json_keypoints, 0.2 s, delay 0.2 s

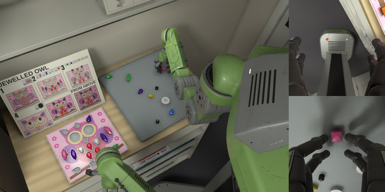R 222 -681 28, 0 0 -100, -99 -14 0, 29, tips 18 -23 147, 18 23 147, -18 23 146, -18 -23 146. L 388 6 135, 0 0 -100, 0 -100 0, 126, tips 18 74 147, 18 -74 147, -18 -74 147, -18 74 147. Base. Camera 291 284 1224, 2 -54 -84, -99 -11 5
{"right": {"points": [221.9, -680.8, 148.3, 246.6, -676.9, 28.4, 197.7, -684.1, 28.2], "thumb": [18.0, -22.6, 146.7], "index": [18.4, 22.8, 146.6], "middle": [-18.4, 22.8, 146.4], "ring": [-18.4, -22.8, 146.4]}, "left": {"points": [388.7, 5.6, 255.2, 388.5, -67.3, 135.1, 388.4, 78.8, 135.3], "thumb": [18.4, 74.0, 146.6], "index": [18.4, -74.1, 146.5], "middle": [-18.4, -74.1, 146.5], "ring": [-18.4, 74.1, 146.5]}, "base": [0.0, 0.0, 0.000]}

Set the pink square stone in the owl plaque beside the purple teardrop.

{"right": {"points": [221.9, -680.2, 139.1, 246.9, -676.4, 19.2, 197.6, -683.6, 19.0], "index": [18.4, 22.9, 146.5], "middle": [-18.4, 22.4, 146.8], "ring": [-18.4, -22.9, 146.3]}, "left": {"points": [388.7, 5.6, 255.3, 388.5, -67.4, 135.2, 388.5, 78.7, 135.3]}, "base": [0.0, 0.1, 0.000]}
